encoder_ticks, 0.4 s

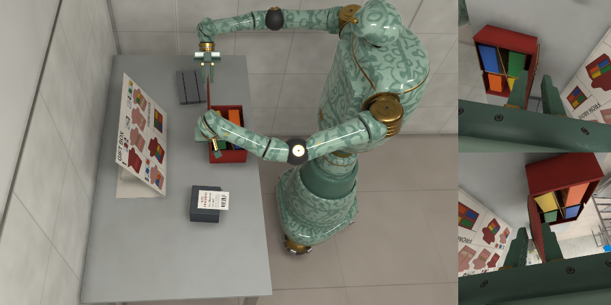R joints 74 28 -65 44 140 -95 -53, 606 -178 1038, 0 70 -71, -100 0 0, 22. L joints 78 19 -58 50 116 -113 -27, 609 158 1063, -2 -33 -94, 100 0 -2, 22. Torso joints 412. Base. Camera 671 1080 2352, -8 -56 -83, -100 7 5
2892,2364,1310,2553,3640,963,1444,22,2938,2264,1388,2616,3369,763,1744,22,412,0,0,2048

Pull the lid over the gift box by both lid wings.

2887,2357,1311,2547,3635,970,1438,22,2917,2256,1388,2615,3337,796,1726,22,412,0,0,2048
